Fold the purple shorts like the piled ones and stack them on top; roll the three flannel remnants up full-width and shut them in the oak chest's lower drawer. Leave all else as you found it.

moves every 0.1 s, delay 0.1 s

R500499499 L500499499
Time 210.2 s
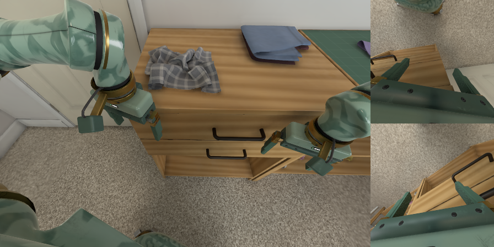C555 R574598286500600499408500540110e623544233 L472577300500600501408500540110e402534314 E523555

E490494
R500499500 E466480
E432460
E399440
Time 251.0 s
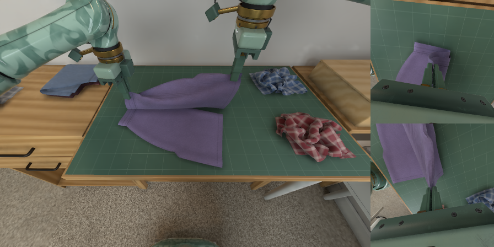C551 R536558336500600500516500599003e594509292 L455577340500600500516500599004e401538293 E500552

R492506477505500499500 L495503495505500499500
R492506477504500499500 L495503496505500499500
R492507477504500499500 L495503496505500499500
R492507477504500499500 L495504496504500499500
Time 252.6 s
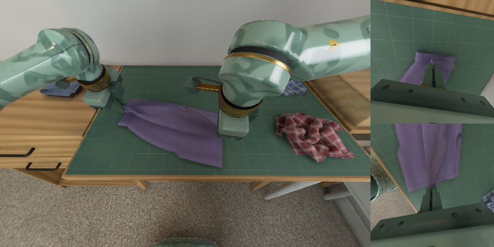C551 R526576304504596526515473595003e596515293 L449584334504596526516474595004e387548281 E500552

R498517484505500499500 L499505494505500499500
R498516485504500499500 L500504495505500499500
R498510490503500499500 L500503497
hold
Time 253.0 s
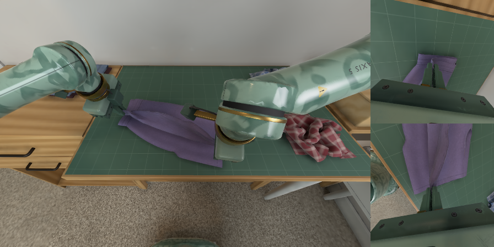C551 R525584297505594533515467593003e592518295 L448587332505594533515467593004e384551278 E500552

hold
L500499499
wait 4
R501500500 L500501500
Re501500499 Le501501498
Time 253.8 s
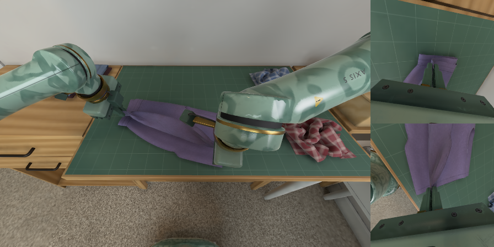C551 R525585297505594534514466593003e591518296 L448587331505594533515466593004e384551278 E500552

R500501499e500499498 Le501499497
Re499496498 Le501496495
Re499495497 Le502495494
R500500500e500494495 Le502494493
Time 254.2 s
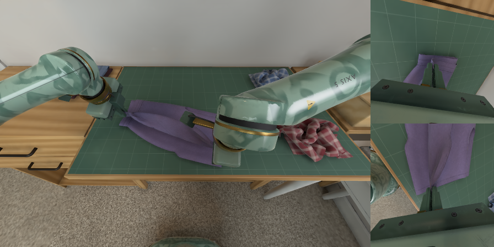C551 R525588298505594534514466593003e591520297 L448590333505594533515466593004e385553278 E500552

Re500493495 Le503492492
Re500492494 Le503491492
Re500491494 Le503490491
R500500500e499491494 Le504489491
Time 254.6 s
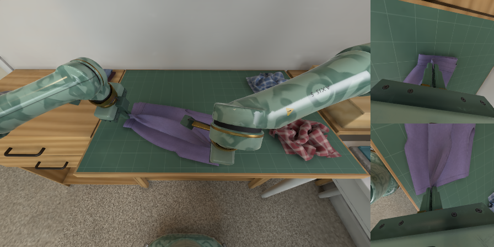C551 R525595302505594534514466593003e590524299 L448597337505594533515466593004e386557279 E500552

Re499491493 L500500499501500500500e504488491
Re499491493 Le504488491
Re499491493 Le504488491
R501499500e499491493 L500499500e505488492
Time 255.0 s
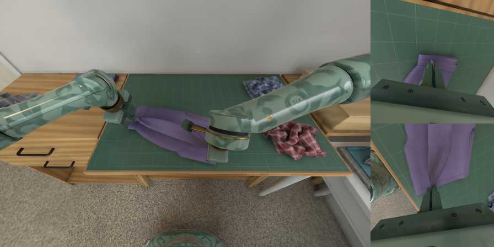C551 R525605307505594534514466593003e590530301 L448607342505594534515466593004e388561280 E500552

Re499491494 Le505489493
Re499492495 Le504490494
Re498493495 Le504491495
R500499499e499494496 L500498500e503491495
